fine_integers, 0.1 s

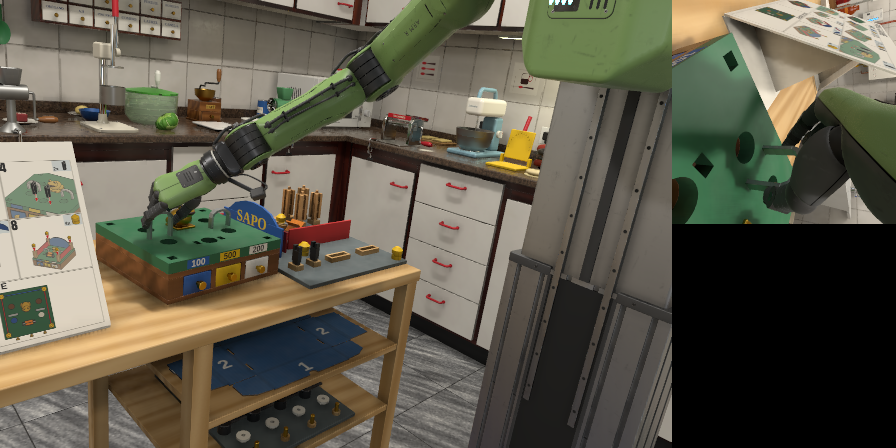R 371 -601 912, 12 -63 -77, 98 19 0, 28, tips 14 18 124, 15 76 125, 7 45 63, -10 43 56. Base. Camera 729 338 1225, -62 -74 -28, -78 61 12
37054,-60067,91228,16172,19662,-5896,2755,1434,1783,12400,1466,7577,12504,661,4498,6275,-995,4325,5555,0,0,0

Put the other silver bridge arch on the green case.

36977,-60209,90309,16111,19665,-5818,1228,1684,3985,11911,1779,5386,12016,661,4500,6267,-993,4329,5547,2,0,-1
